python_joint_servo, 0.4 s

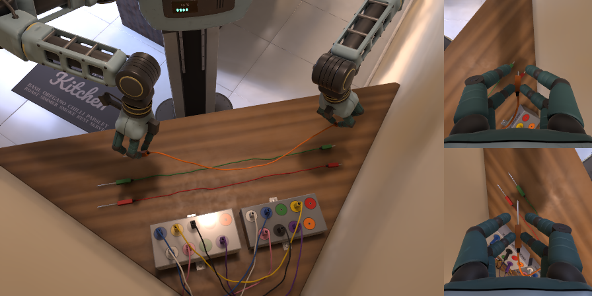R joints 117 49 -109 114 -90 91 101, 467 -225 197, 19 -24 -95, -75 60 -29, 21, tips 19 -19 131, 19 19 131, -19 11 129, -19 -11 129. L joints 123 46 -125 105 -88 95 92, 473 307 184, 1 43 -90, 75 59 30, 22, tips 19 19 131, 19 -19 131, -19 -12 130, -19 11 129. Torso joints 741. Base. Camera 819 -126 906, -40 13 -91, 22 98 5
right.servo_j([2.034, 0.858, -1.904, 1.991, -1.572, 1.597, 1.765])
right.gripper.move(0.021)
right.move_thumb(0.019, -0.019, 0.131)
right.move_index(0.019, 0.019, 0.131)
right.move_middle(-0.019, 0.011, 0.129)
right.move_ring(-0.019, -0.011, 0.129)
left.servo_j([2.153, 0.808, -2.180, 1.828, -1.528, 1.659, 1.599])
left.gripper.move(0.022)
left.move_thumb(0.019, 0.019, 0.131)
left.move_index(0.019, -0.019, 0.131)
left.move_middle(-0.019, -0.012, 0.130)
left.move_ring(-0.019, 0.011, 0.129)
torso.move(0.741)
base.move(0.000, 0.000, 0.000)

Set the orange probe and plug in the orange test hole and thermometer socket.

right.servo_j([2.053, 0.821, -1.798, 1.905, -1.566, 1.488, 1.979])
right.gripper.move(0.022)
right.move_middle(-0.019, -0.009, 0.118)
right.move_ring(-0.019, 0.009, 0.118)
left.servo_j([2.187, 0.904, -2.094, 1.730, -1.479, 1.565, 1.676])
left.move_middle(-0.019, 0.009, 0.119)
left.move_ring(-0.019, -0.009, 0.118)
